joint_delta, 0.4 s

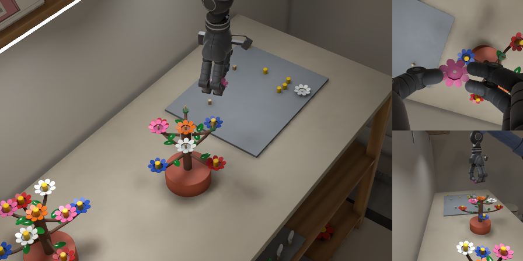R joints 127 23 -117 102 -71 31 74, 750 -60 263, -1 3 -100, -4 100 3, 33, tips 0 -33 160, 15 22 161, -15 23 161. Torso joints 551. Base. Camera 306 1153 1390, 27 -65 -71, -93 -36 -3

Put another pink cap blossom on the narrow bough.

R477428528463508501558485t500505498i500496499m500495498 B500500500
